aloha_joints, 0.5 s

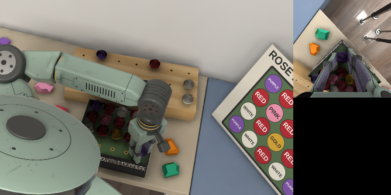R joints -65 108 67 136 61 92 38, 520 -46 99, 0 1 -100, -92 39 0, 31. Torso joints 534. Base. Camera -137 -300 1261, 56 23 -79, 54 -83 13
[-1.130, 1.882, 1.176, 2.373, 1.073, 1.611, 0.661, 0.26, 0.534, 0.000, 0.000, 0.000]

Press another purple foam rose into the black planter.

[-1.133, 1.870, 1.190, 2.382, 1.090, 1.597, 0.660, 0.19, 0.534, 0.000, 0.000, 0.000]
